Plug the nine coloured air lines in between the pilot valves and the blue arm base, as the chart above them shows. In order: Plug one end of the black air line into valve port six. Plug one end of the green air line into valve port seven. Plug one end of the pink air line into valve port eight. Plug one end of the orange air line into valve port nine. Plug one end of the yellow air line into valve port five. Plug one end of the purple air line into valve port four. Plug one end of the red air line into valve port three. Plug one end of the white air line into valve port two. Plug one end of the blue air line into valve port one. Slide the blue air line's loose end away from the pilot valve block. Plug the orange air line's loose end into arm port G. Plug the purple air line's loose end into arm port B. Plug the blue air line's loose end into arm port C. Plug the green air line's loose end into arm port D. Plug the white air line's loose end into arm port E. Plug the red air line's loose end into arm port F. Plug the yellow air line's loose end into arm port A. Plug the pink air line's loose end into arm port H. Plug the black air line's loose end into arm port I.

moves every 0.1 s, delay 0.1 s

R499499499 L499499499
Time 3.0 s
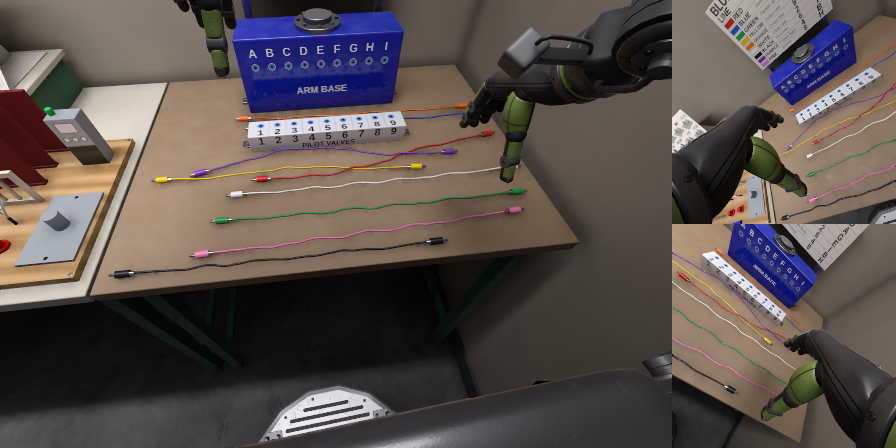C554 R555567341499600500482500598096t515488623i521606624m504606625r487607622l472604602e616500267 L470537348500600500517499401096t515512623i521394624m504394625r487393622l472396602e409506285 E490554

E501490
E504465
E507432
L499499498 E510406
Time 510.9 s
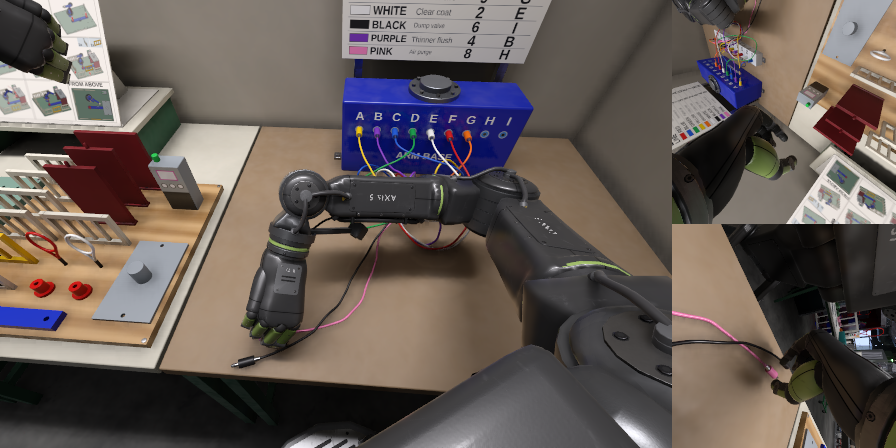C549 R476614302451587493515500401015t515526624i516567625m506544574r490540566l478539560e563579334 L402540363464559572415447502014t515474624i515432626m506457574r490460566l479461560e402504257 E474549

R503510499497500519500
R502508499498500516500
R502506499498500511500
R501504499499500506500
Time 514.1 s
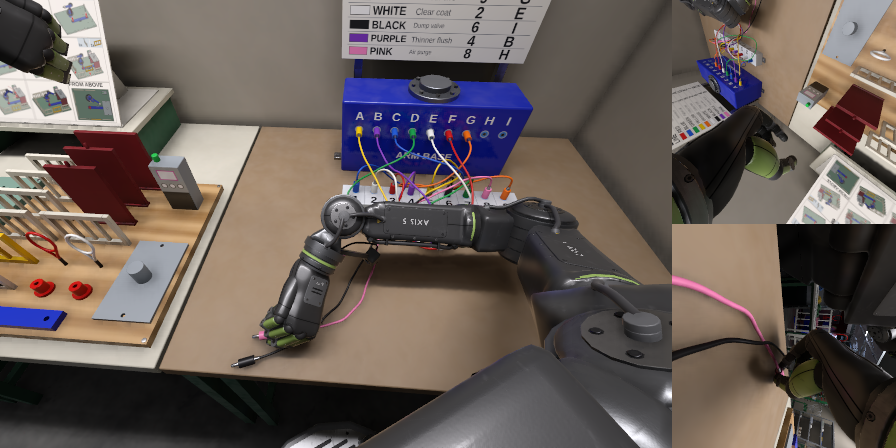C549 R476619302429569489515500401000t515536624i516558626m507544567r490540559l479540554e578587326 L402540363464559572416447502014t515474624i515432626m506457574r490460566l479461560e402505258 E474549

R502490502
R504480504500501500500t503523490i505474488m500500497l500501498
R507474507499503501500t502515495i503482493m500500497r500501499
R514474510498507502500t502512496i503486495l500501499
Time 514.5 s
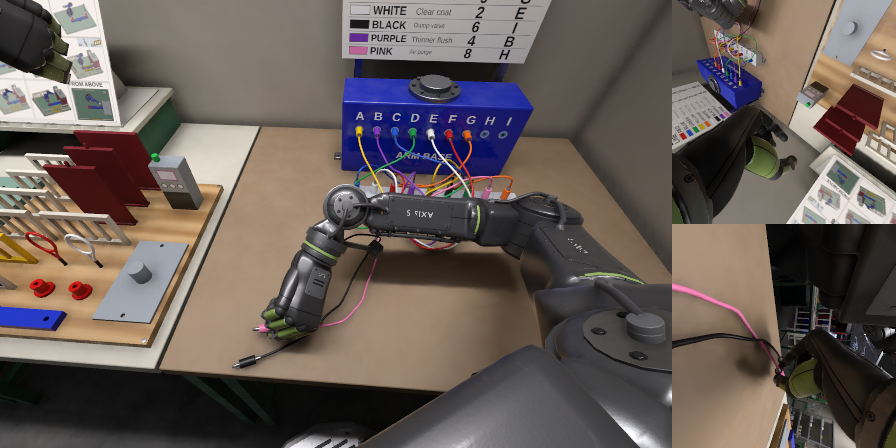C549 R477614304428569490513500401000t515536624i516558626m507544564r490541557l478541552e579585327 L402540363464559572415447502014t515474624i515432626m506457574r490460566l479461560e402505257 E474549

R521476512497511502500m500501499r500501499
R527479515497514503500t502514495i503484494r499502499
R530480516496517504500t501513496i501485495
R530481516495518505500t501514495i501484494
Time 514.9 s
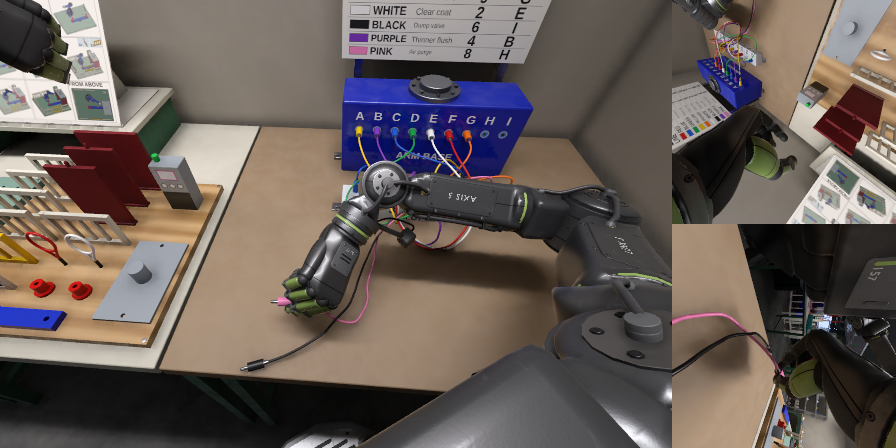C549 R487604310425566500496496400002t515535624i517558626m507545563r490543556l478542551e591578323 L402540363464559572415447502014t515474624i515432626m506457574r490460566l479461560e402505257 E474549

R530481516495518505500
R530481517496518504500t502513496i503486495
R529481516496518504500
R529481516495518504500
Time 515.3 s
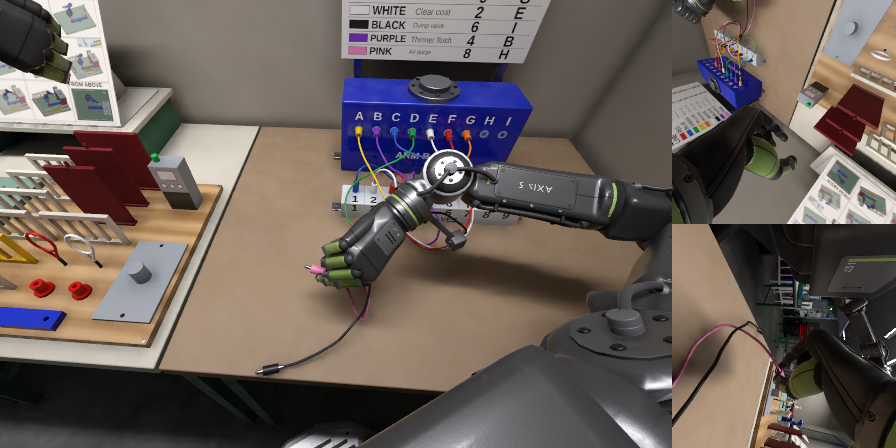C549 R499596319423562517470488405002t515535624i516558626m507545563r490543556l478542551e609565311 L402540363464559572416447502014t515474624i515432626m506457574r490460566l479461560e402505257 E474549

R530482516495518505500t502514495i502484494
R532483518496519505500t502517494i502482493
R534485520496519504500t502520492i502479491e513455467
R537488522495518504500t502517494i502482493
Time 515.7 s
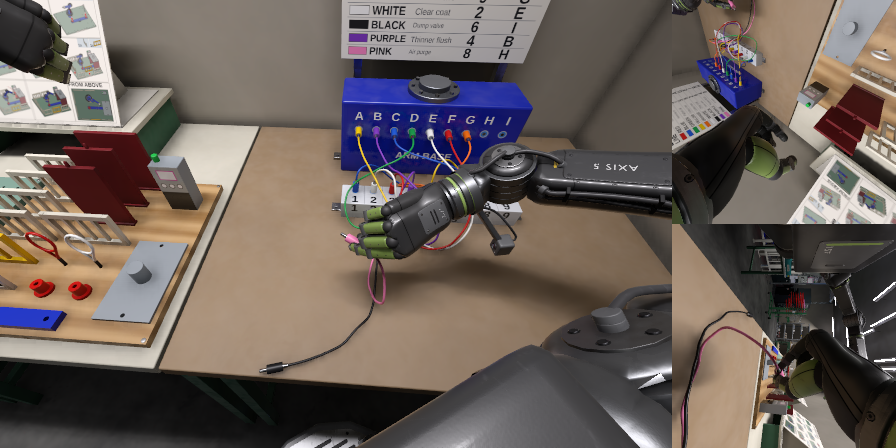C549 R513588327426559534446479418002t516535624i517558626m507545563r490543556l478542551e620544298 L402540363464559572416447502014t515474624i515432626m506457574r490460566l479461560e402505258 E474549

R539490524495518505500t502520493i503479492
R540492525495518504500t503522492i505476490
R540491525496518504500t503525490i505474488
R540491525496519504500t504527488i506472486
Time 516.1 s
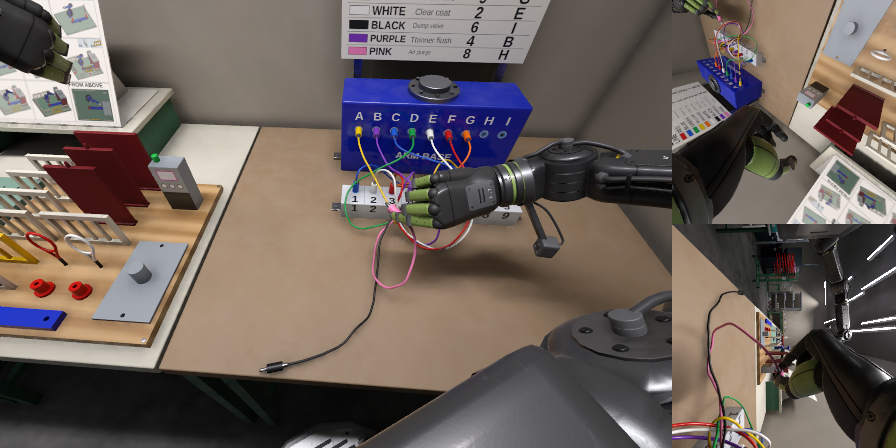C549 R530584339434557548428470437001t516535624i516557626m507545563r490543556l478542551e623532284 L402540363464559572416447502014t515474624i515432626m506457574r490460566l479461560e402505258 E474549

R540491525496519504500t503524490i505475488
R540491526495518504500t503526489i505473487
R540491526495518504500t501519493i503481492m500500499
R540491526496519504500t501516494i503484494
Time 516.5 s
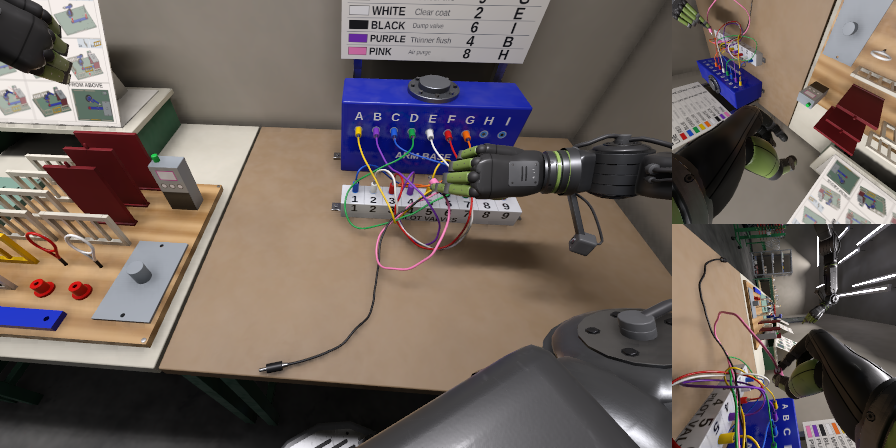C549 R548581351445557561417461461001t516535624i516557626m507545563r490543556l478542551e624527276 L402540363464559572416447502014t515474624i515432626m506457574r490460566l479461560e402505258 E474549

R540491526496519504500t500513495i502487495
R539493528496517503500
R536496530497516503500
R532503535497513503500t500514496
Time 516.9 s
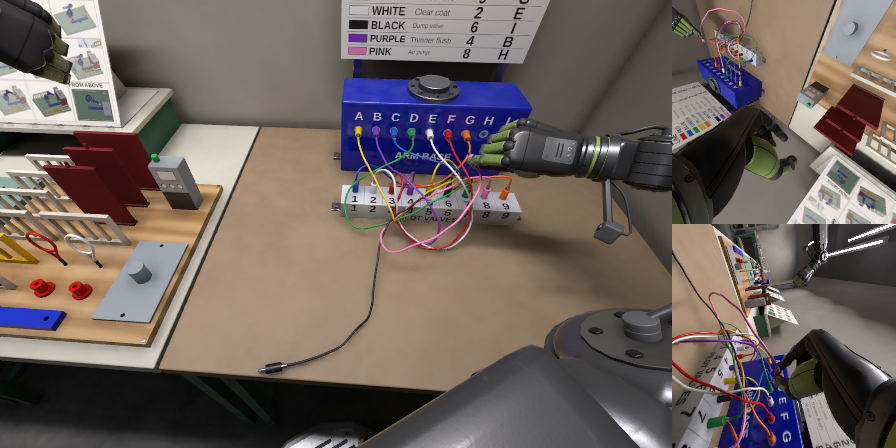C549 R566578364459559570412454487002t516534624i516557626m507545562r490543556l478542551e624526272 L402540363464559572416447502014t515474624i515432626m506457574r490460566l479461560e401505258 E474549

R530508540497511502500t501517495i503484494m500500501
R527512542498509501500t501515495i503486495
R524514541499508501500t501518493i503483493
R517516533499506501500t501521492i503480492
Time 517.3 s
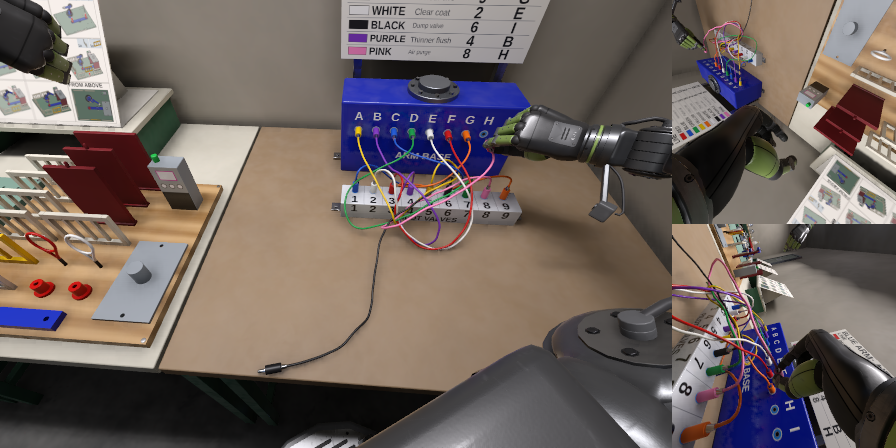C549 R579582381468560573413451502002t516534624i517557626m507545563r490543556l478542551e624531280 L402540363464559572416446502014t515474624i515432626m506457574r490460566l479461560e401505258 E474549

R511517523t501523491i503477490
R505513513500502500500t502525489i505475488
R501508506t502523491i504476490
R499503501t501515495i501484494m500500499
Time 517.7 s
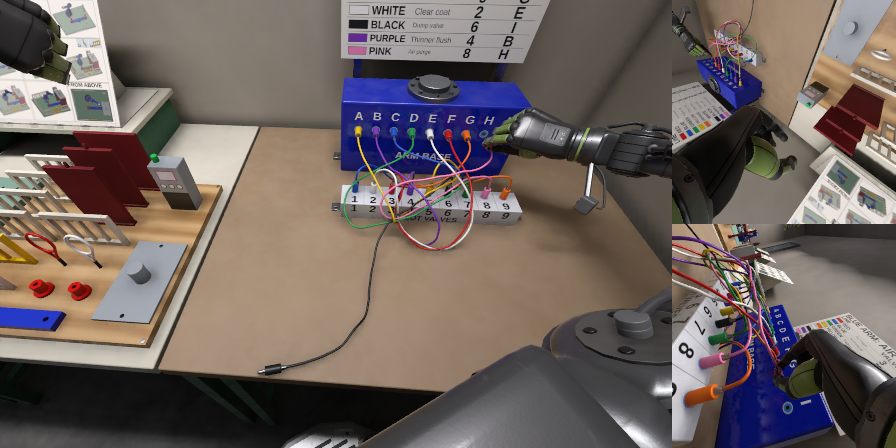C549 R584589391470561574414450507001t516535624i517557626m507545563r490543556l478542551e623538289 L402540363464559572416446502014t515474624i515432626m506457574r490460566l479461560e401505257 E474549

R499500499t501513496i502487495
R499499499
hold
hold
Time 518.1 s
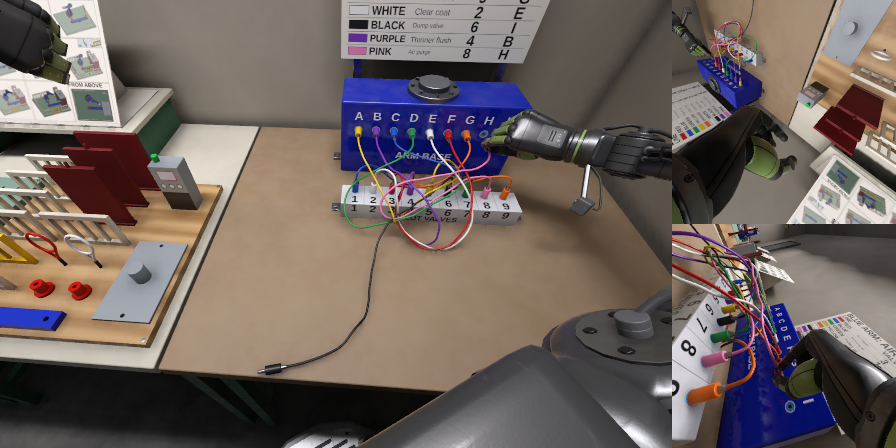C549 R584590391471561574414450507002t516534624i516557626m507545562r490543556l478542551e623539290 L402540363464559572416447502014t515474624i515432626m506457574r490460566l479461560e401505257 E474549

hold
hold
hold
R499498498
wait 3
R500496503501499500500
R501494506500498500500
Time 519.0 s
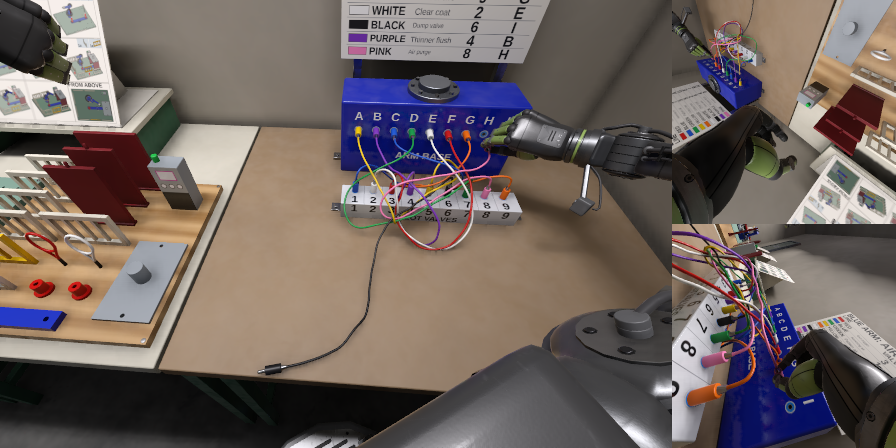C549 R584590391471561574414450507002t516534624i516557626m507545562r490543556l478542551e623539289 L402540363464559572416447502014t515474624i515432626m506457574r490460566l479461560e401505257 E474549

R501496507
R501498506
R500498504
R500498502
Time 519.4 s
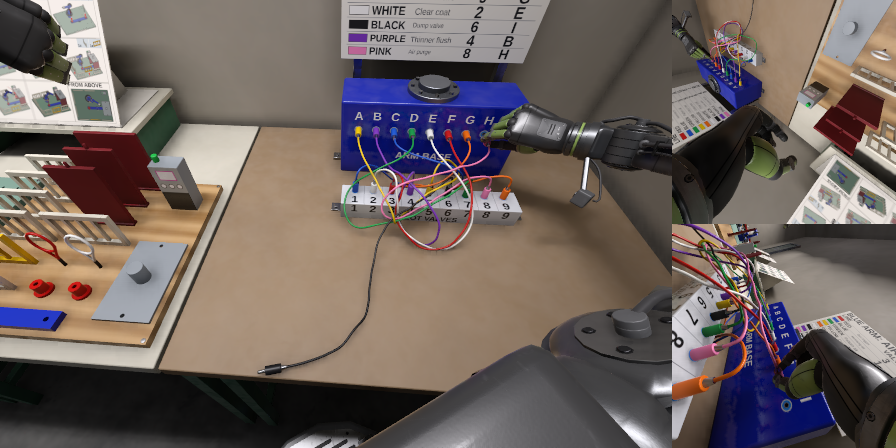C549 R584589395469561573414450505002t516534624i516557626m507545562r490543556l478542551e622541292 L402540363464559572416447502014t515474624i515432626m506457574r490460566l479461560e401505257 E474549

R500498503
R500498503
hold
R500499500t499515495i502486495
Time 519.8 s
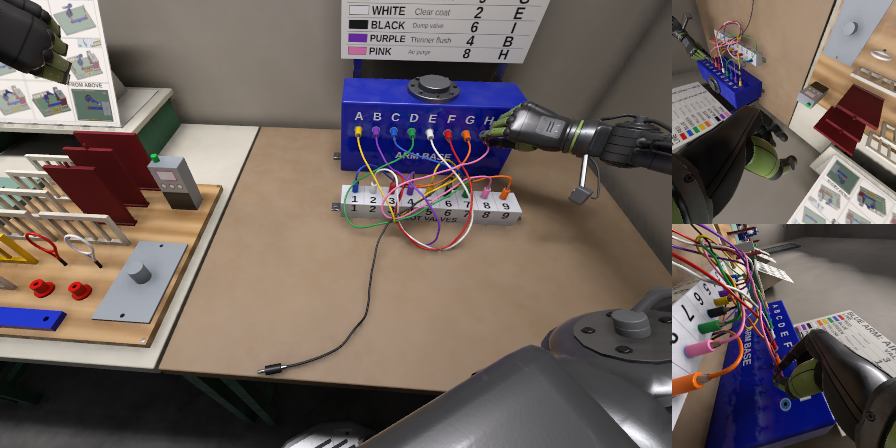C549 R584589396469561573414450505002t517534624i516557626m507545562r490543556l478542551e622542293 L402540363464559572416447502014t515474624i515432626m506457574r490460566l479461560e401505258 E474549

Rt499518494i503483494
Rt500521492i504480492
R500499501t501524490i505476489m500500501
R501499504t500522491i501478490
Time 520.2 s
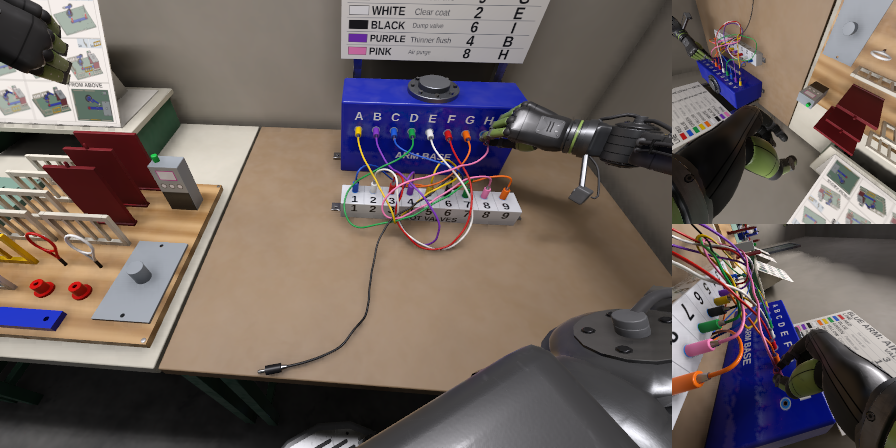C549 R585589397469561573414450505000t515537624i522555626m507545562r490543556l478542551e622542293 L402540363464559572416446502014t515474624i515432626m506457574r490460566l479461560e401505258 E474549

R501500507t503516493i499483491
R501499507t506517493i503481490
R501498505t503497503i497502502m499498511r501497510l501497509
R501497502t504498503
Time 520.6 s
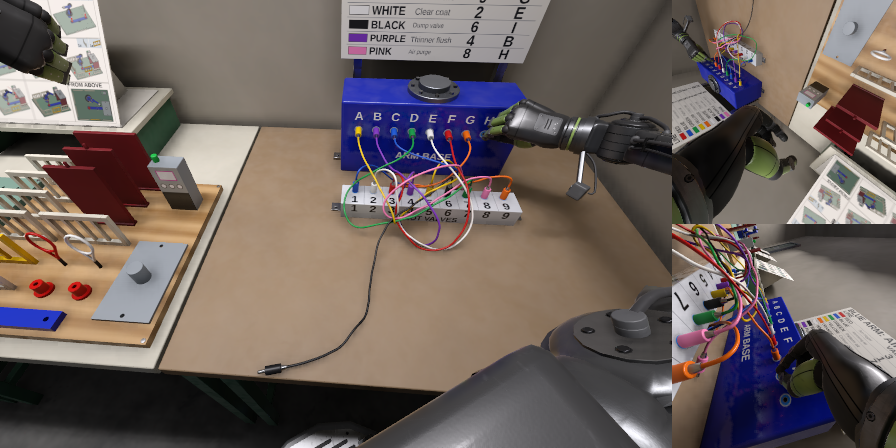C549 R585589400469561573414450505000t511543621i517549623m507545563r490543556l478542551e621545295 L402540363464559572416447502014t515474624i515432626m506457574r490460566l479461560e401505257 E474549

R502498500t505500502i500501501
R502499501t503501500i500497499l500500502
R501501501t502503499i501494498m500500498r500500499l500500498
Rt502508497i502489496r500500497
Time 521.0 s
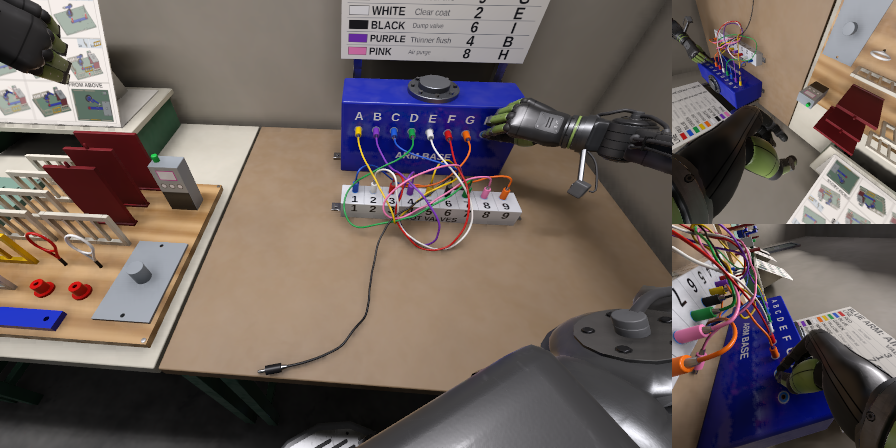C549 R586589401469561573414450505000t514541624i516552626m506543574r491540566l479539560e621546297 L402540363464559572416447502014t515474624i515432626m506457574r490460566l479461560e401505258 E474549

Rt503518493i504479491m501500497l501500497
R500499499t503518492m501500497r500500497l501501497
Rt502509497i502489496m500500497r500500497
Rt502501499i501498499m500500497l501500498
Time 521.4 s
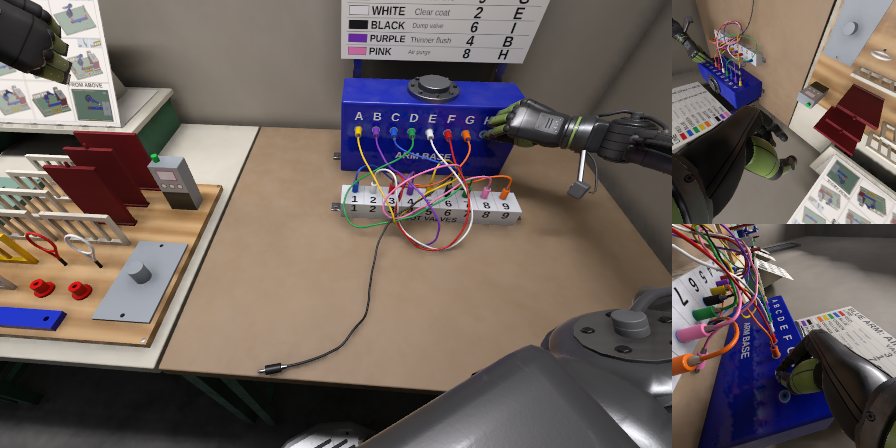C549 R586589400469561573414450505000t513542623i517551625m507543570r491540562l479540556e620546297 L402540363464559572416447502014t515474624i515432626m506457574r490460566l479461560e401505258 E474549

R499498499t502500499m500500497r499500497l500500498
Rt501500499i500498499r499501498l500501498
Rm500501499l499501499
Rm500501500r500501501l500500501
Rm500500501
hold
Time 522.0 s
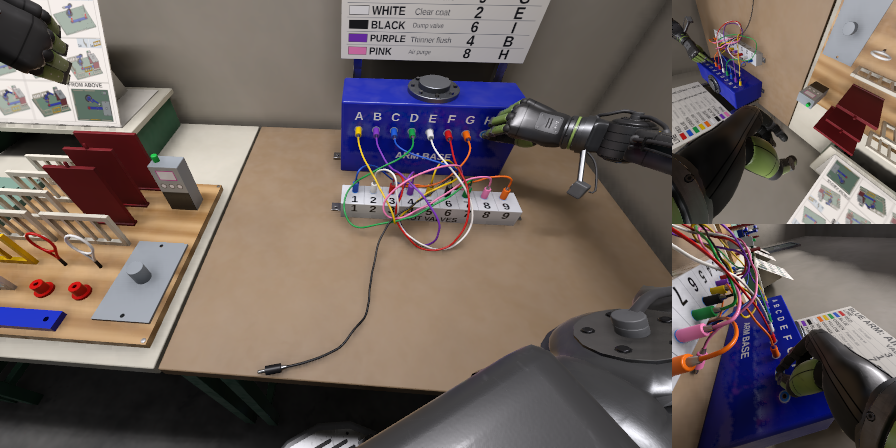C549 R586589400469561573414450505000t514540623i517551625m506544566r490541559l478541554e621546296 L402540363464559572416446502014t515474624i515432626m506457574r490460566l479461560e401505257 E474549

Rm500500501
hold
hold
R501495496
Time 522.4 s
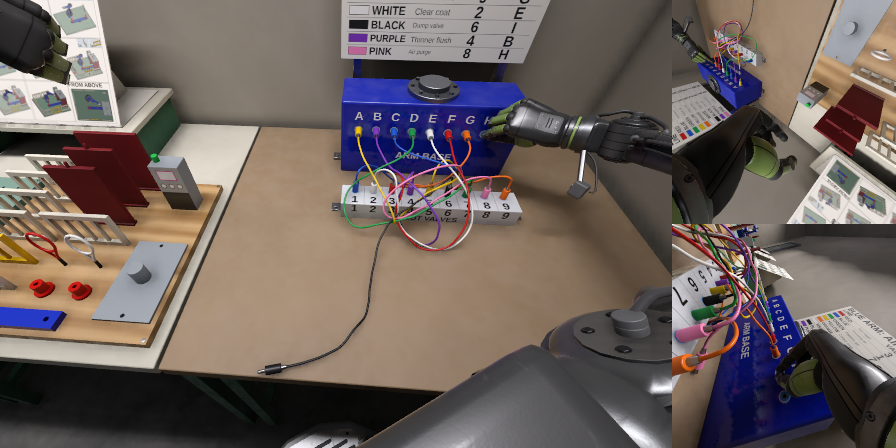C549 R586589400469561573414450505000t514540623i517551625m506544568r490541560l478540555e621546296 L402540363464559572416447502014t515474624i515432626m506457574r490460566l479461560e401505257 E474549

R502490493
R504484487
R505479483
R503477482498500501500t501498500i500502500m500500502r500500502l500500501
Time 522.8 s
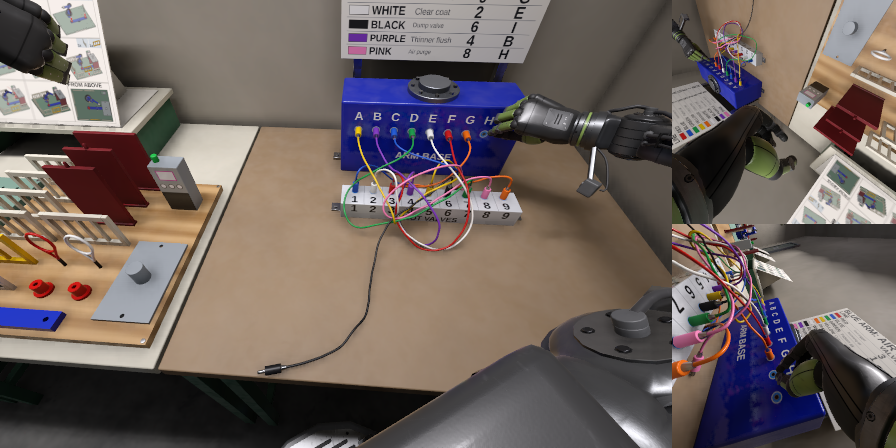C549 R587585397470561573414450505000t514540623i517551625m506544568r490541560l478540555e621543293 L402540363464559572416447502014t515474624i515432626m506457574r490460566l479461560e401505257 E474549

R499479484494501502500t501490501i499511501m500499504r500499503l500500502
R493485487489501502500t501486501i498517501m500500506r500498504
R487488490486502504500t500488501l500500502
R483491492483502505500r500500502
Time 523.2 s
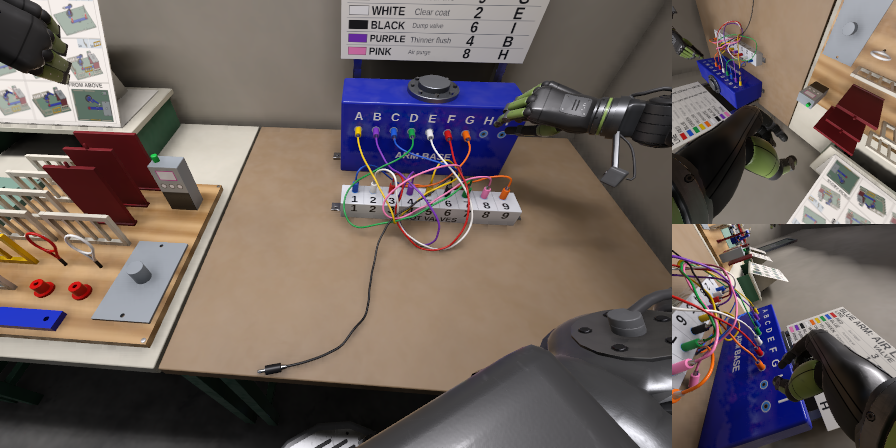C549 R586578391468568566415449512009t515529624i516564626m506544573r490540564l478540556e623535288 L401540363464559572416446502014t515474624i515432626m506457574r490460566l479461560e401505258 E474549

R482492492482502505500l500500502
R481492492482502504500r500501501
R482491492482503504500r500500501
R482492492482503505500t500501500r500500501
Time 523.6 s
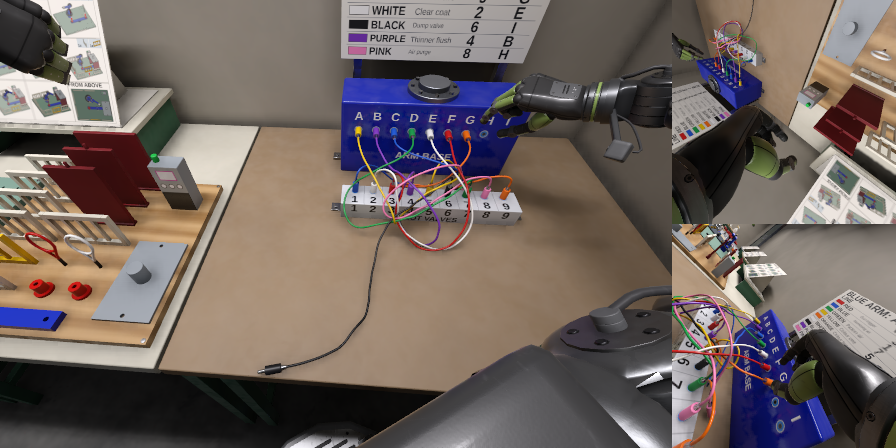C549 R578575387465581548419448529016t515525624i515568626m506544574r490540565l478540558e621530288 L402540363464559572416446502014t515474624i515432626m506457574r490460566l479461560e401505257 E474549

R482493492482503505500l501499501
R482496492482502505500
R483499492483502505500
R484503492483503505500
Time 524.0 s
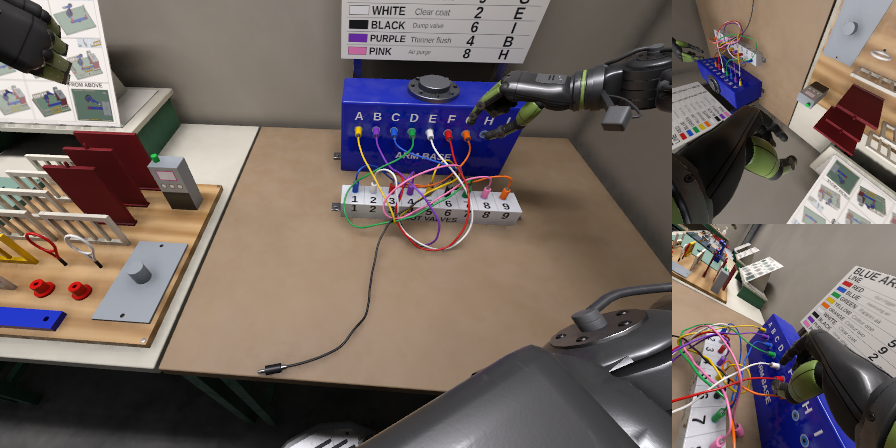C549 R570574384460588526424453545015t515526624i515568626m506544574r490540566l479539559e619524291 L402540363464559572416446502014t515474624i515432626m506457574r490460566l479461560e401505258 E474549

R484505491482503505500
R485507491482502505500
R485507492482502505500
R485508492482503505500
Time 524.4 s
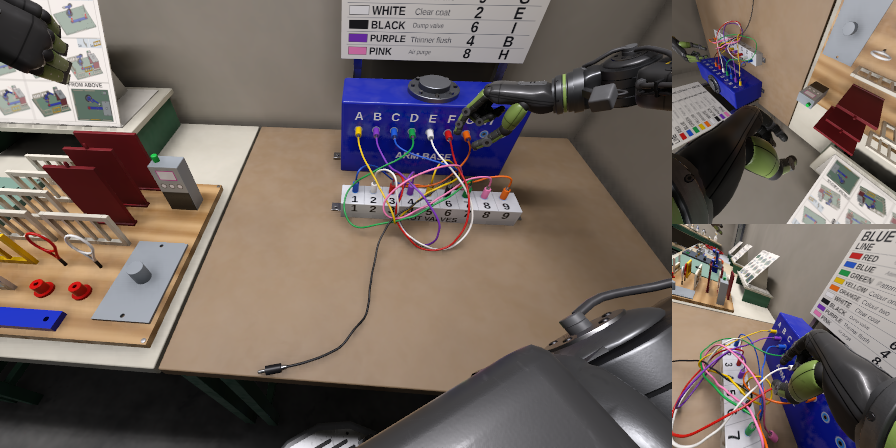C549 R564577380455589503429462559015t515526624i515568626m506544574r490540566l479539559e616522295 L402540363464559572416446502014t515474624i515432626m506457574r490460566l479461560e401505257 E474549

R485508491483503505500
R486507491483502504500
R487506492484502504500
R490505494489502503500
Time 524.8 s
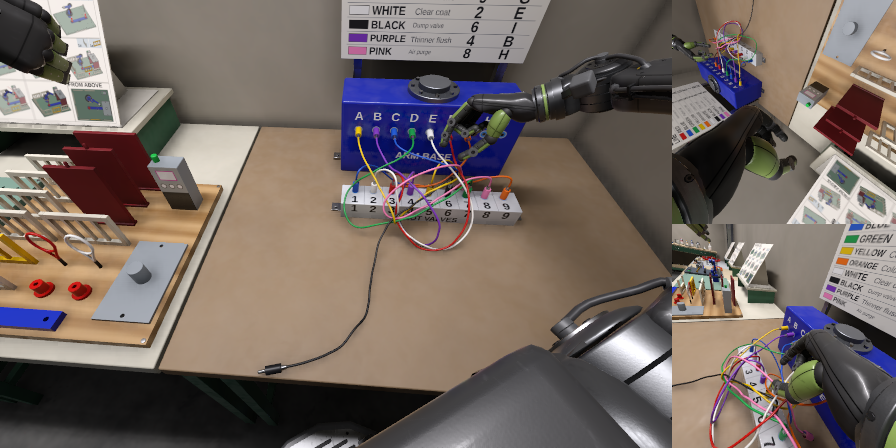C549 R557581376449584482433474570015t515526624i515568626m506544574r490540566l479539559e613522300 L402540363464559572416446502014t515474624i515432626m506457574r490460566l479461560e401505257 E474549

R494503495493501502500
R497500497
hold
R499498498500500500500
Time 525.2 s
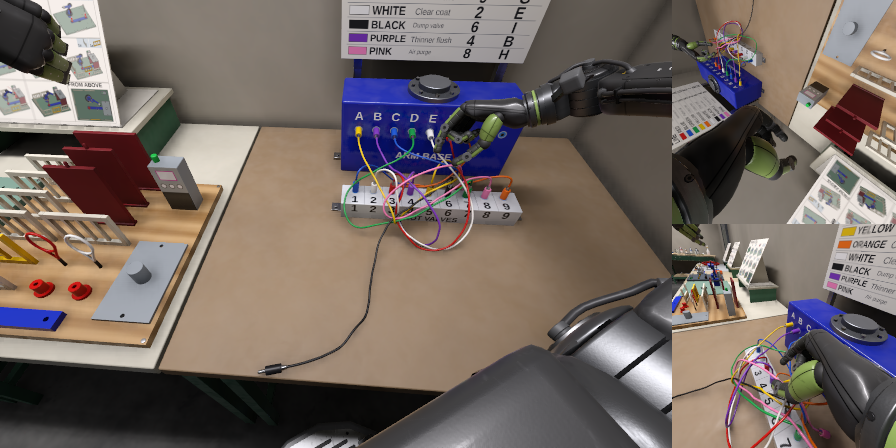C549 R555582374446580475435479573015t515526624i515568626m506544574r490540566l479539559e611522303 L402540363464559572416446502014t515474624i515432626m506457574r490460566l479461560e401505257 E474549

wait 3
R498501498
R497504497
R495507496
R493509495
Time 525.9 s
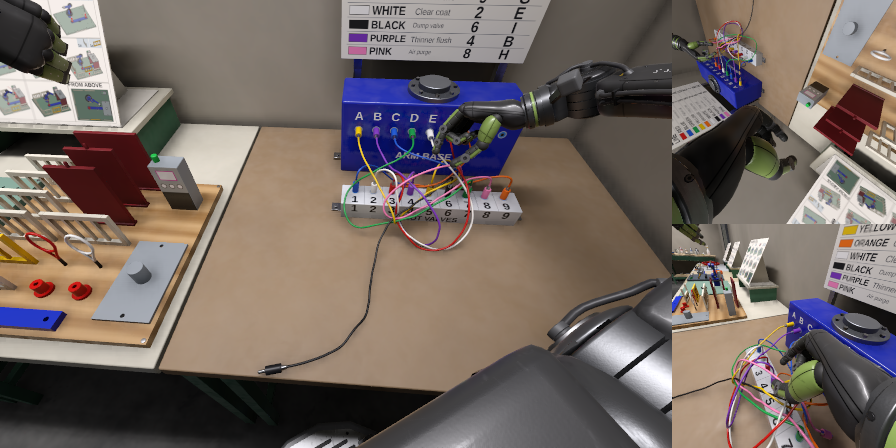C549 R554583374446580474435479573015t515526624i515568626m506544574r490540566l479539559e611522303 L402540363464559572416447502014t515474624i515432626m506457574r490460566l479461560e401505257 E474549

R492510494
R493510494
R495508495
R496505496
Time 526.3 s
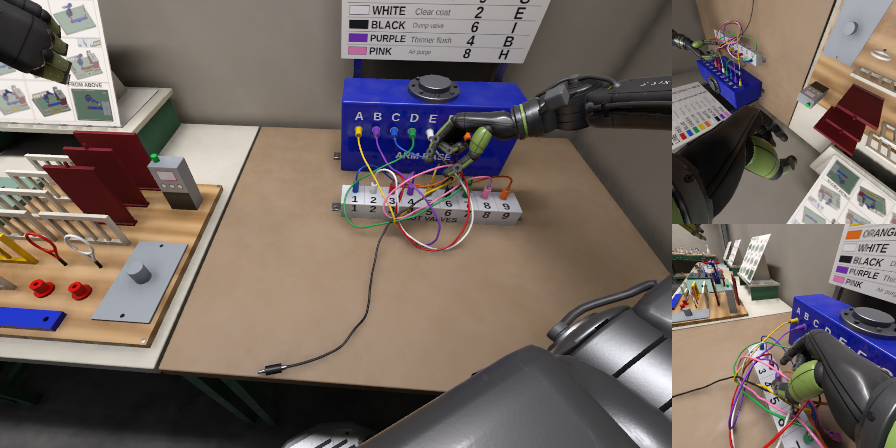C549 R551588372446580474435479573015t515526624i515568626m506544574r490540566l479539559e612524304 L402540363464559572416447502014t515474624i515432626m506457574r490460566l479461560e401505257 E474549

hold
hold
Rt500504500i500493499
hold
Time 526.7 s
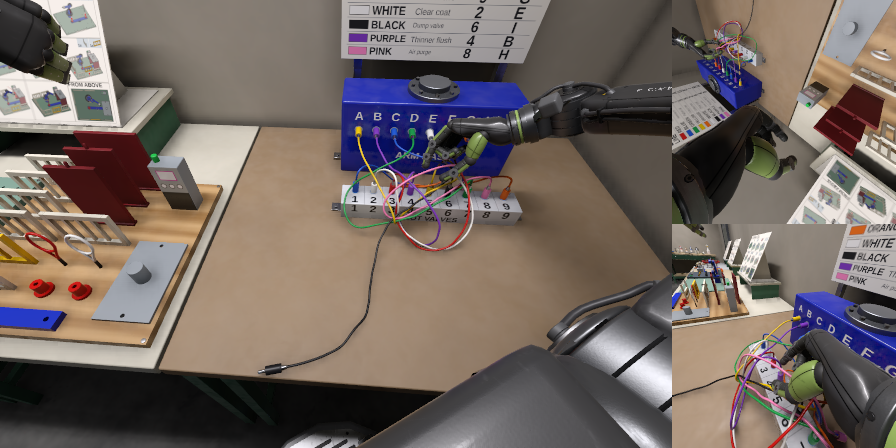C549 R550590372446580474435479573015t515526624i515568626m506544574r490540566l479539559e612525304 L402540363464559572416446502014t515474624i515432626m506457574r490460566l479461560e401505257 E474549

Rt500504500i500494500
Rt500504500i500496500
Rt500504500i500496500
Rt500504500i500495500
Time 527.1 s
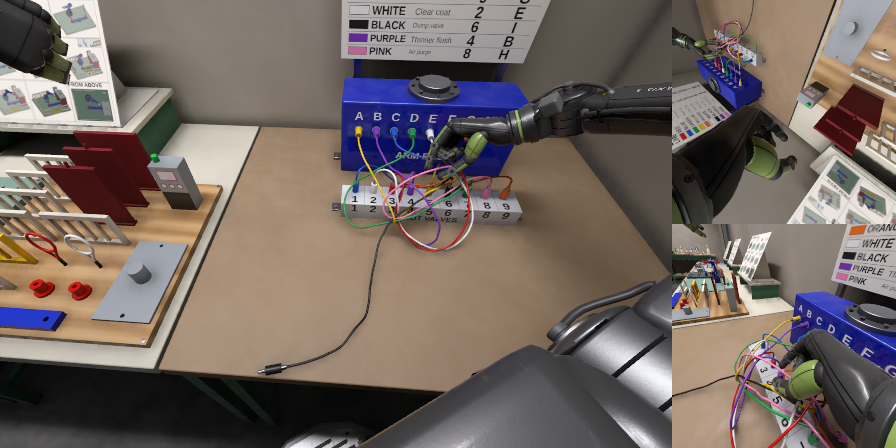C549 R550590372446580474435479573006t515531624i516561626m506544574r490540566l479539559e612525304 L402540363464559572416446502014t515474624i515432626m506457574r490460566l479461560e401505257 E474549

Rt500504500i501495500
Rt500504500i501495500
Rt500504500i501494499
Rt500504500i501494499
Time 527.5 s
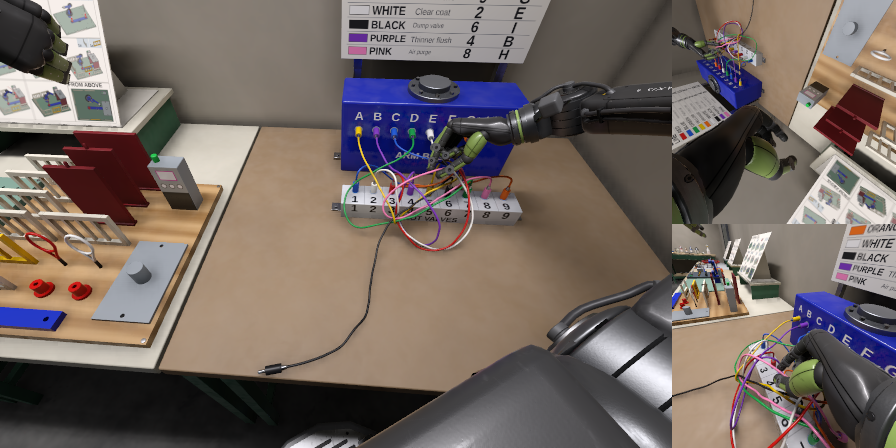C549 R550590372446580474435479573000t515536624i516555626m506544574r490540566l479539559e612525304 L402540363464559572416446502014t515474624i515432626m506457574r490460566l479461560e401505257 E474549

Rt500505500
Rt500505500i500495499
Rt500506500i500494499
Rt501508499i501494498
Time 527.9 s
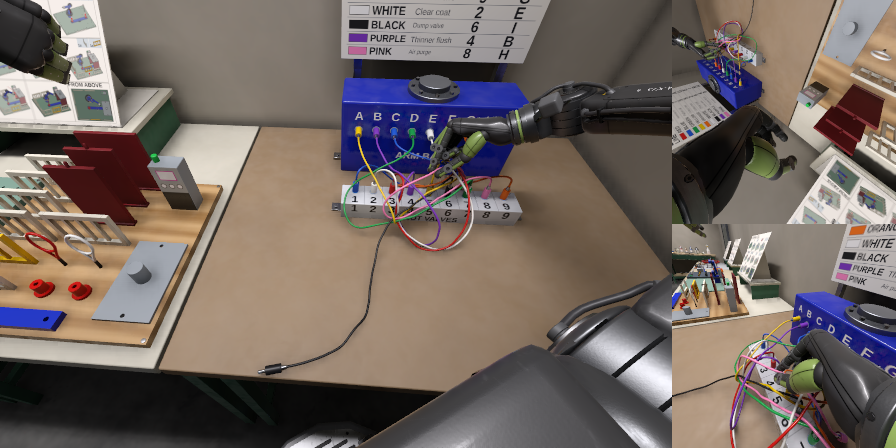C549 R550590372446580474435479573000t514538625i516553626m506544574r490540566l479539559e612525304 L402540363464559572416447502014t515474624i515432626m506457574r490460566l479461560e401505257 E474549

Rt501506499i501497499
Rt502511496i502490497m500499499r500500499l500500499
Rt502518493i503482493m500500497r500500497l500500497
Rt503523490i504477490
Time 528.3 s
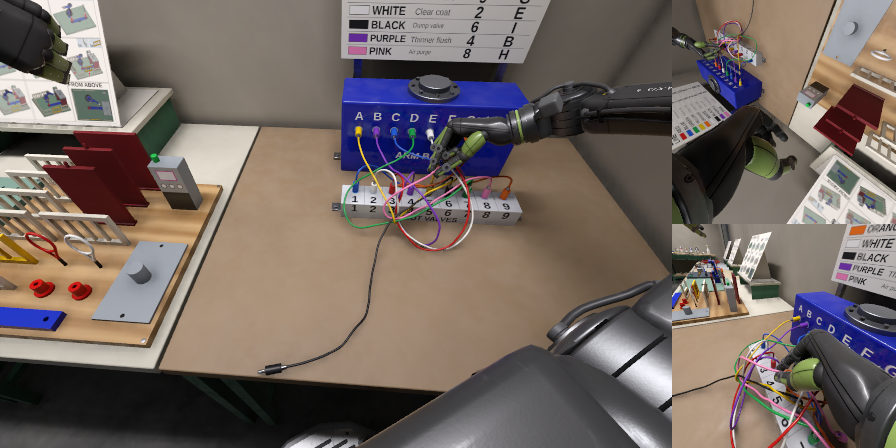C549 R550590372446580474435479573000t515540625i517553626m506544574r490540566l479539559e612525304 L402540363464559572416447502014t515474624i515432626m506457574r490460566l479461560e401505257 E474549

Rm500500497r500500497l501500497
Rm500500497r500500497l501501498
Rm500500497r500500497l501501498
Rm500500497r500500497l500500498
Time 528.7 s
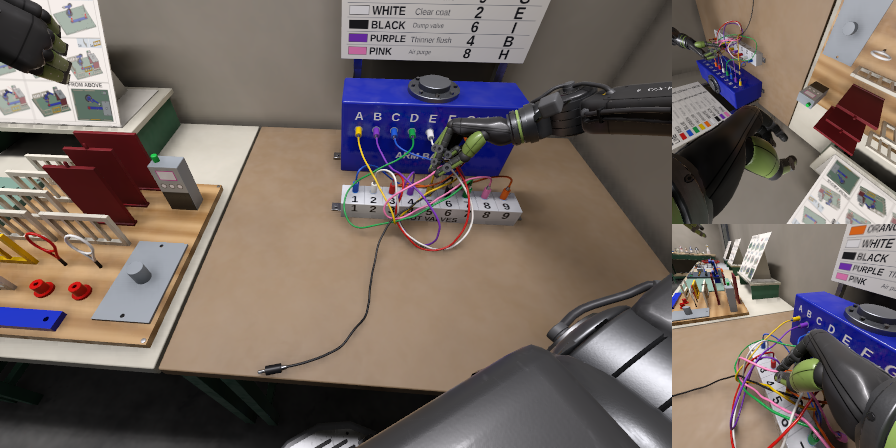C549 R550590372446580474435479573000t514540625i517552626m507544569r490540562l479540555e612525304 L402540363464559572416447502014t515474624i515432626m506457574r490460566l479461560e401505257 E474549

Rm500500497r500500497l500500498
Rm500500497l500500498
R501496499m500500497r500501498l500501498
R504492500m500500497
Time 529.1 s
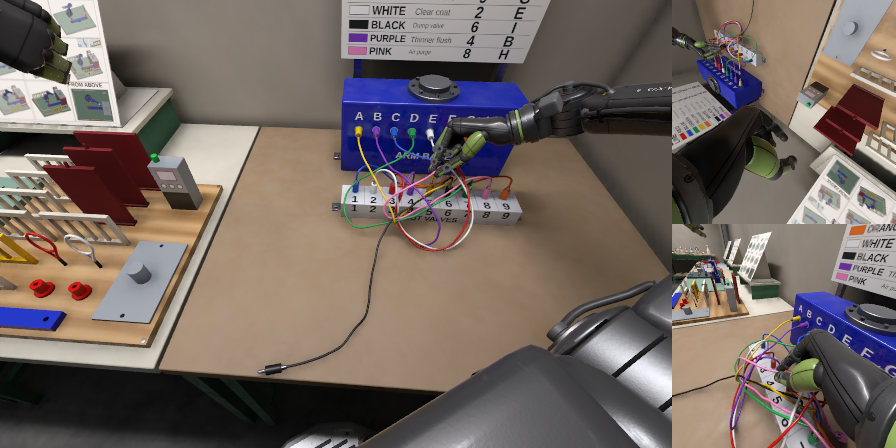C549 R550589372446580474435479573000t514540625i517552626m507544566r491540558l479540553e612525304 L402540363464559572416447502014t515474624i515432626m506457574r490460566l479461560e401505257 E474549

R508486501m500501498l500501499
R511482501m500501498r499501499l500501499
R512479502
R513479502r499501499
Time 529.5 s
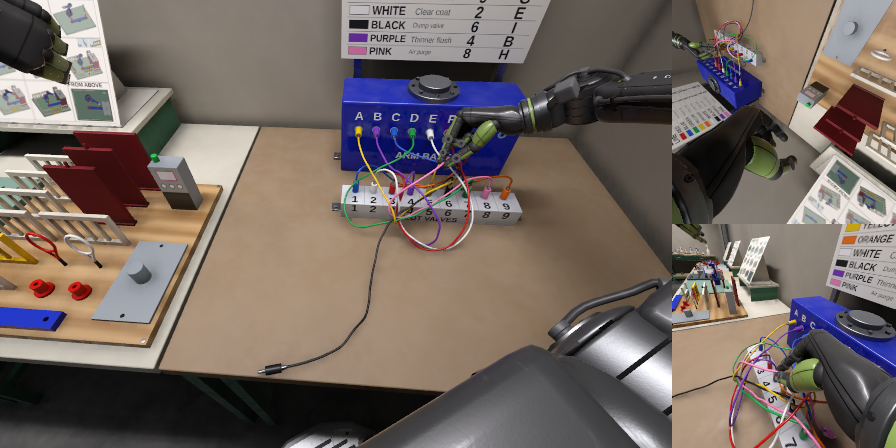C549 R554584373446580475435479573000t514540625i517552626m507545563r490541557l478541551e612522302 L402540363464559572416447502014t515474624i515432626m506457574r490460566l479461560e401505257 E474549

R513478502r500502499
R513478502
R511478501
R508476501
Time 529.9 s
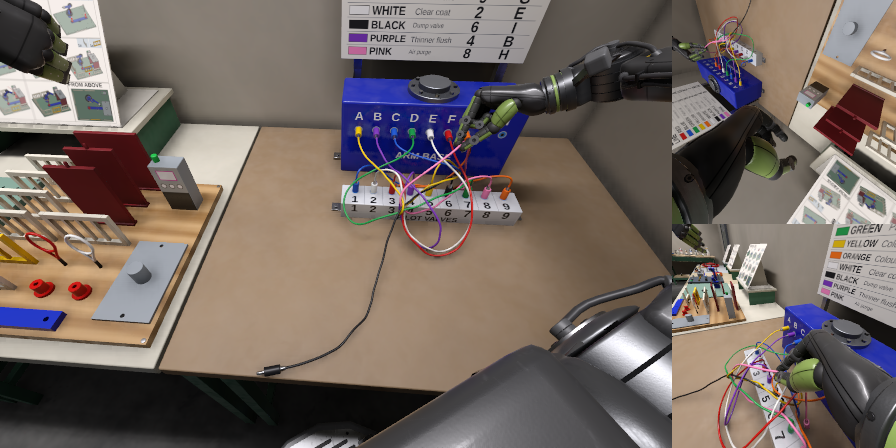C549 R560575374446580475435479573000t514540625i517552626m507545562r490543556l478542551e611519301 L402540363464559572416447502014t515474624i515432626m506457574r490460566l479461560e401505257 E474549

R505475500
R503474499
R503474498
R502474498
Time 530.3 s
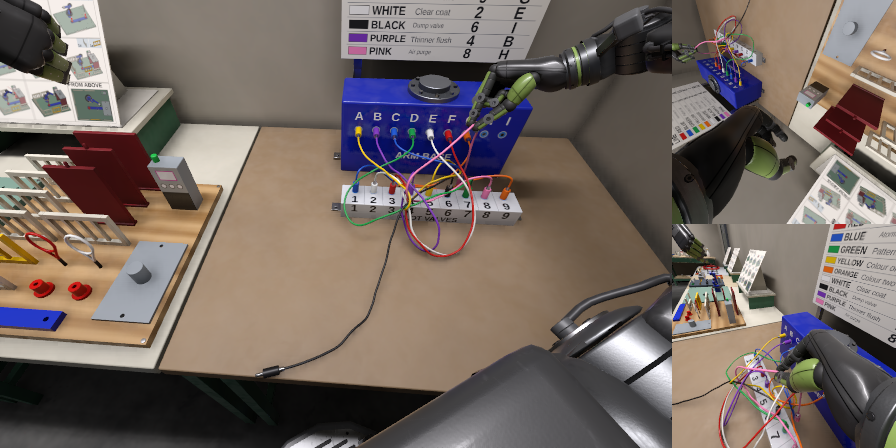C549 R562565375446580475435479573000t514540625i517552626m507545562r490543556l478542551e610514299 L402540363464559572416447502014t515474624i515432626m506457574r490460566l479461560e401505257 E474549

R502475499
R502477499
R502482498
R501488498
